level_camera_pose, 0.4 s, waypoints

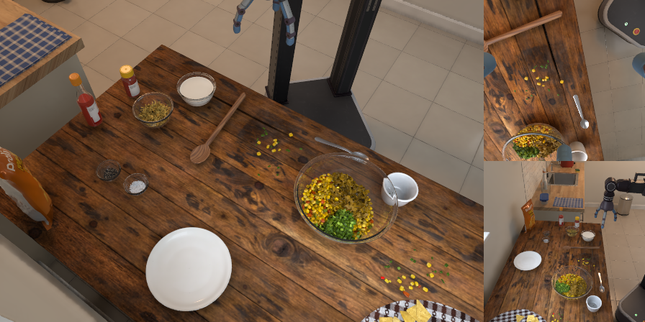R 71 609 804, 0 100 0, 98 0 20, 136, tips 0 -76 147, 66 38 147, -66 38 147. Camera 916, 1 83 55, 100 -1 0
R518652451500600500598500520136t500500500i500500500m500500500

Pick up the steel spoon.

R533652441500600500589500546106t500512500i484491500m516491500
